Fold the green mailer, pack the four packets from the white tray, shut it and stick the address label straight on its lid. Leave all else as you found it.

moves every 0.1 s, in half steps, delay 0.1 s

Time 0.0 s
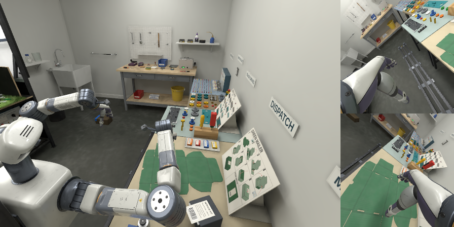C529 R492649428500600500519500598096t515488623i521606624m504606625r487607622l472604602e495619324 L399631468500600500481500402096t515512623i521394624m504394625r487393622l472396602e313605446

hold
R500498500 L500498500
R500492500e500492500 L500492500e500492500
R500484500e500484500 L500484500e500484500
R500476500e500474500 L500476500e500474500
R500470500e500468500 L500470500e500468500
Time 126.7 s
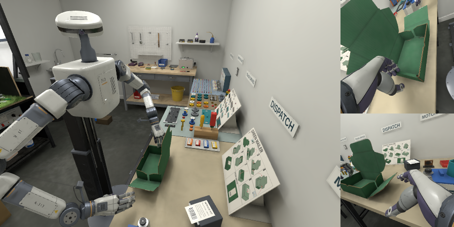C529 R440681376533560573594470482096t515488623i521604625m504606625r487607621l473601604e348602343 L476683477502600497452503588035t515479625i521426625m504433624r488427621l472425609e442615576

R503512502504502501500t500516501i500488500m500488500r500488500l500490504
R503516502506504499500t500504500i500492499m500490500r500490500
R505520504507504500500t500502500i500498500m500495500r500495500
R505522504507504500500i500497500m500495500r500495500
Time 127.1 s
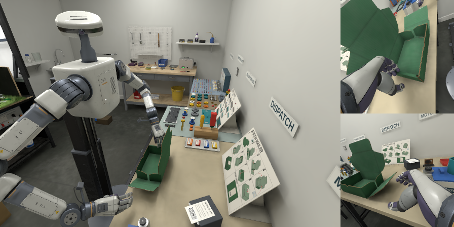C529 R440683377534558574594471480069t515506625i521589626m504592625r487592622l473587610e349604344 L476683477502600497452503588034t515479625i521426625m504433623r488427621l472425609e442615576

R505522504507504500500t500507500i500499500m500501500
R505522504507504500500t500501500i500498500m500498500 Lm507462503
R504522505507504500500t501508500i500497500m500497500
R504522505509504502500t500497500i500499500m500498500l499504499
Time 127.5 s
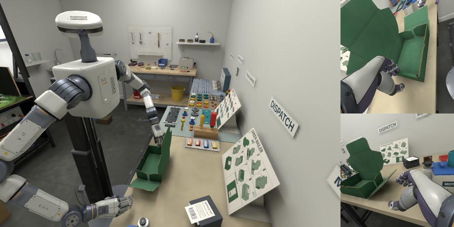C529 R441687378536554576593472476063t515509625i521587626m504588625r487587622l473586610e350610347 L476683477502600497452503588034t515479625i521426625m504433623r488427621l472425609e442615576

R504522505509504502500t500497500
R505520506507504500500l499503499
R508518513506504499500l500501500
R509514524504502501500l500499500
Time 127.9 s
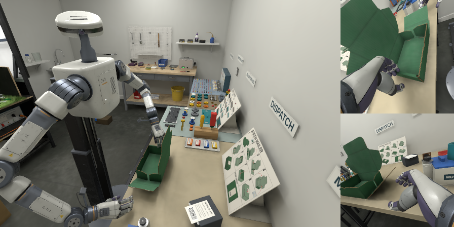C529 R442691379538550578592474472064t515507625i521586626m504586625r487587622l472590609e351614350 L476683477502600497452503588034t515479625i521426625m504433623r488427621l472425609e442615576

R512504537502502501500l500499500
R516494545496502499500l500501500
R517482548487504498500 Li498530490
R515470546480506497500
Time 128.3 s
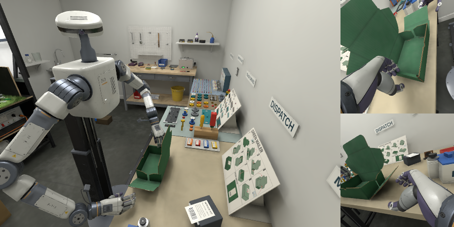C529 R443692385539549578592474471064t515507625i521586626m504586625r487587622l473586610e350616352 L476683477502600497452503588034t515479625i521426625m504433623r488427621l472425609e442615576

R512460544472508497500l500501499
R510458543469510494500
R511460546468510493500l500501500
R511464548469510492500l499504499
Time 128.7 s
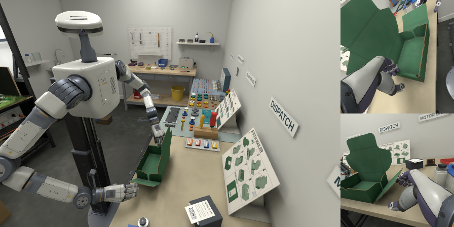C529 R446685394544560566590466471064t515507625i521586626m504586625r487587622l473587610e342615359 L476683477502600497452503588034t515479625i521426625m504433623r488427621l472425609e442615576

R512470551470508490500l499504499
R512478554470508490500l500501499
R514486555471506488500
R516492559471504488500i500501500
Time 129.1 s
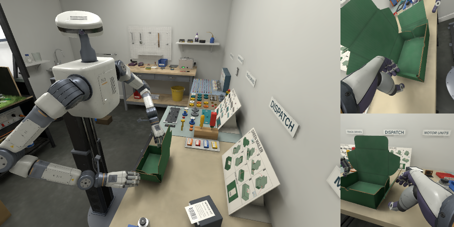C529 R448679403552570549585455474064t515507625i521586626m504586625r487587622l472589609e333617374 L476683477502600497452503588034t515479625i521426625m504433623r488427621l472425609e442615576

R514496558472504487500 Lm508462503
R514502555474504488500
R511506548476504489500l500500501
R512510541477504490500i501499500
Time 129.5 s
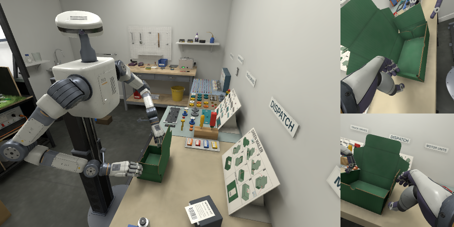C529 R450678414560573533580443481065t515507625i521587626m504586625r487587622l473589609e331621394 L476683477502600497452503588034t515479625i521426625m504433623r488427621l472425609e442615576

R510512530482504491500
R508512523488504493500
R505508514492504497500
Ri501498500
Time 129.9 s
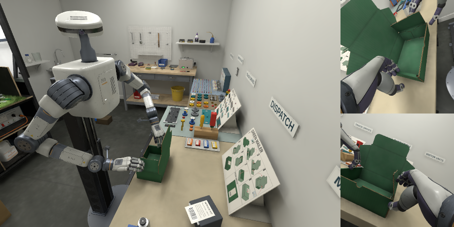C529 R452680420565572522576436487065t515507625i521588625m504586625r487587622l473589609e331623409 L476683477502600497452503588034t515479625i521426625m504433623r488427621l472425609e442615576

hold
Ri501497500
R504502501
hold
R503504502498498499500i501496500
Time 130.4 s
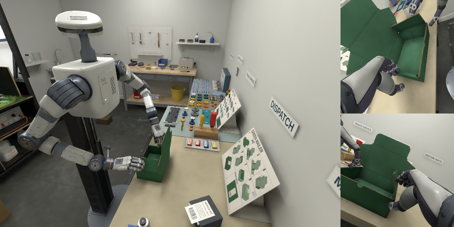C529 R452680421566572520575435487065t515507625i521588625m504586625r487587622l473589609e332623412 L476683477502600497452503588034t515479625i521426625m504433623r488427621l472425609e442615576

R505508504494498498500
R505510506492496497500
R504512511490496497500e510506517
R504514511487496500500i501496500e507504518 Li498530490
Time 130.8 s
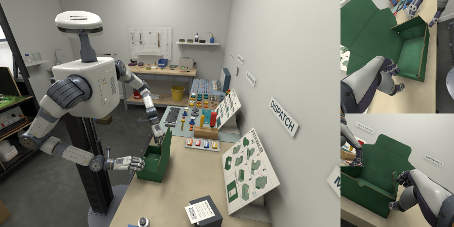C529 R453681421567571519574433490065t515507625i521587625m504586625r487587622l473589609e332623413 L476683477502600497452503588034t515479625i521426625m504433623r488427621l472425609e442615576

R504514511486496505500
R504512511487496510500
R503510510488496513500i501495500
R501508508487494518500
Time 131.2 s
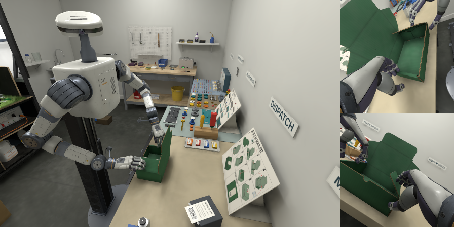C529 R453683423565575514576435497065t515507625i521588625m504586625r487587622l473589609e333624416 L476683477502600497452503588034t515479625i521426625m504433623r488427621l472425609e442615576

R502508507487494520500i500495500
R504508505488492523500
R504508505489492524500i500495501
R505506504488490526500
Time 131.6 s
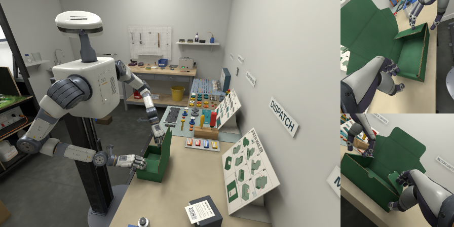C529 R452685425553584509584446506065t515507625i521587625m504586625r487587622l473589609e333624408 L476683477502600497452503588035t515479625i521426625m504433623r488427621l472425609e442615576

R505504504487490528500 Lm509462503
R506504502483488530500i500496500
R504504501480486530500
R504502501479488532500i500498500
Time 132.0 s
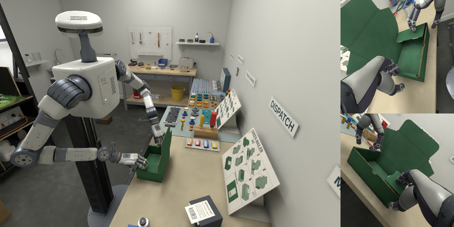C529 R452686425537593503591463517063t515507625i521583626m504587625r487587622l473589609e338628390 L476683477502600497452503588034t515479625i521426625m504433623r488427621l472425609e442615576

R506502502478490533500i500500499
R509502502481486528500i500503500
R513502500486480525500i500504500
R513502492495472516500m500498500
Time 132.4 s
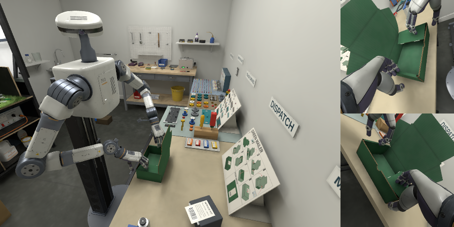C529 R453686425517598492594486531064t515507625i521585626m504587625r487587622l473589609e353633376 L476683477502600497452503588035t515479625i521426625m504433623r488427621l472425609e442615576

R516502489503466512500
R515504486507462508500m500500501
R516504485508462506500
R515504486509460504500m500502501
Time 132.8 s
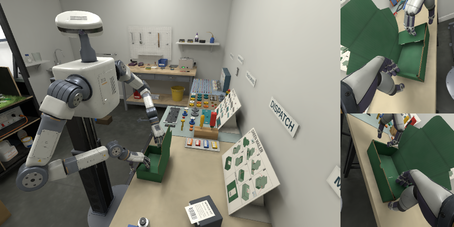C529 R455686423513599497584491553064t515507625i521586626m504585625r487587622l473589609e366630358 L476683477502600497452503588034t515479625i521426625m504433623r488427621l472425609e442615576

R517504488509460504500
R517506488510460503500
R518506489512462501500m500502501 Li498529491
R520506490513460500500
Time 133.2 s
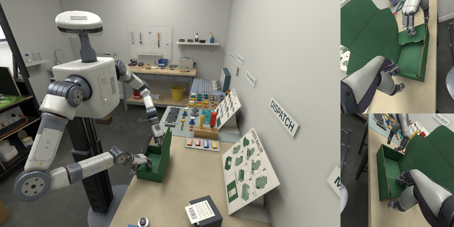C529 R456686422511599505569489571064t515507625i521586626m504586625r487587622l473589609e377623346 L476683477502600497452503588034t515479625i521426625m504433623r488427621l472425609e442615576

R523506490513460500500
R523506490511462498500
R523506490510466497500
R519504492508472499500m500499500
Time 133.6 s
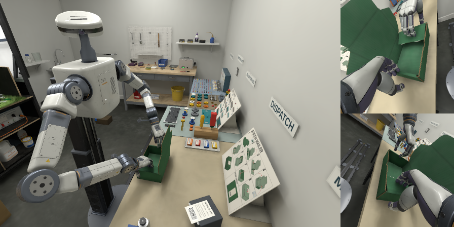C529 R459687420509598515548483586065t515507625i521586626m504588626r487587622l473589609e394613336 L476683477502600497452503588034t515479625i521426625m504433623r488427621l472425609e442615576

R516504495506480499500m500499499e543480490
R510502497e522490497
R507502498503496500500m499499499
Rm499499500
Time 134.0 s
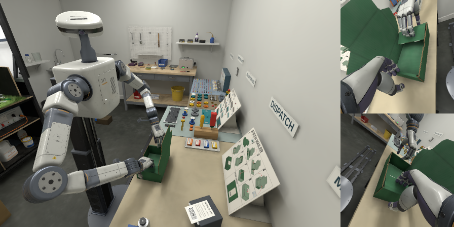C529 R462687420508598519537479591065t515507625i521586626m504587625r487587622l473589609e402609333 L476683477502600497452503588035t515479625i521426625m504433623r488427621l472425609e442615576

hold
Rm500498500
R504502501t500511500i500489500m500488500r500488500l500490500
R506504502498496499500
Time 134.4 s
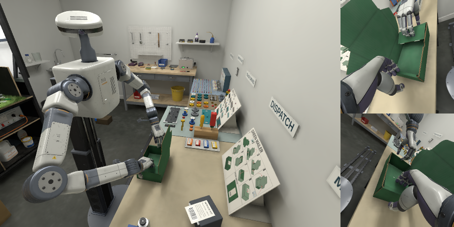C529 R462687420508598520537478590064t515507625i521586626m504587625r487587622l473588609e403609334 L476683477502600497452503588035t515479625i521426625m504433623r488427621l472425609e442615576

R509506504497488498500t500510500i500489500m500488500r500488500l500491499
R512508507495482496500t500510500m500502500r500495500l500492499
R513508510495480496500t500504499i500497499m500499499l500497500 Lm508462503
R514510508492482497500m500501500
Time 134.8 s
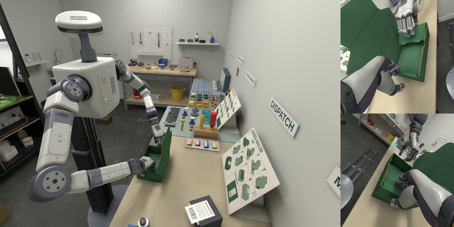C529 R463688421508598519528479594042t515520625i521574626m504579625r487573622l473574609e405610335 L476683477502600497452503588035t515479625i521426625m504433623r488427621l472425609e442615576

R511514508488486499500t500506499i499495500m500494500r500495500l500497500 Li497529491
R510518507483492502500
R506522505482498504500t499508499i500496500
R506524505483500502500r500499500
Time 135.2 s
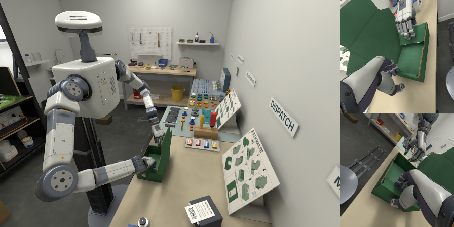C529 R464690421507599511521488597039t516519624i521570625m504575625r487569622l473571609e409611337 L476683477502600498452503588035t515479625i520426625m504433623r488427621l472425609e442615576

R504526501488500503500t499509499m500499500 Lm509462503
R503526500490500503500t500510498
R501526498493502502500t500512498i500497500m500497500r500498500l500498500 Lm510462503
R501524498494502501500t501512498i500495500l500497500
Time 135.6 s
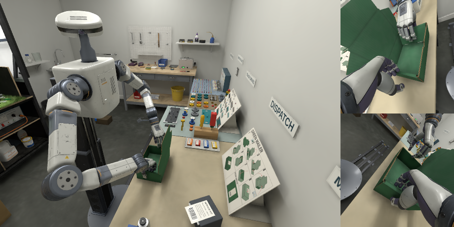C529 R464694421506600503521496598035t515522624i521570625m504574625r488569622l473571609e411613339 L476683477502600497453503588035t515479625i520426625m504433623r488427621l472425609e442615576

R501522498494500501500t501512498i500494499m500496499r500498500
R502518501t501512498i500494499m500496499r500498500l500498500 Li499530490
R502512501t501513497i499494499m500496499r500498500l500498500 Lm511462503
Rt501514497i499494499r500498500l500498500
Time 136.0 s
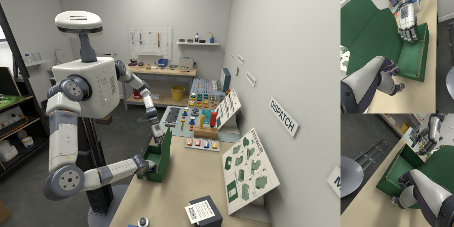C529 R464697420505600499521500598025t515527623i521565624m504569624r488566622l473568609e412614340 L476683477502600497453503588035t515479625i520426625m504433623r488427621l472425609e442615576

Rt502514497m500497500r500498500l500498500
Rt502513497i500494499r500498500l500498500
Rt501508498i500496499m500500501
Rt501510498
R503506502t502519495i500491498m500498499r500497499 Li499531490
R503506500503500500500t502521494
R501506498507500500500t503523493i500489497m500496498r500497499l500498500 Lm511463503
